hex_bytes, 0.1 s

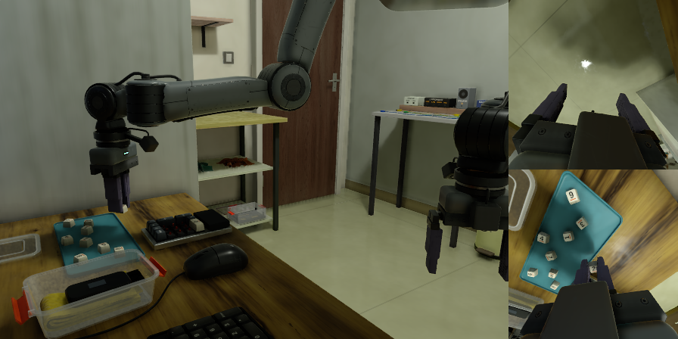R -280 252 730, -1 100 0, 21 0 98, 17. L 329 288 527, 0 100 0, -97 0 23, 94. Base. Camera 308, 0 24 97, 100 1 0

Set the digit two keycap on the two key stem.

7607E48057FF80571EDFE800800800800800800000800800800
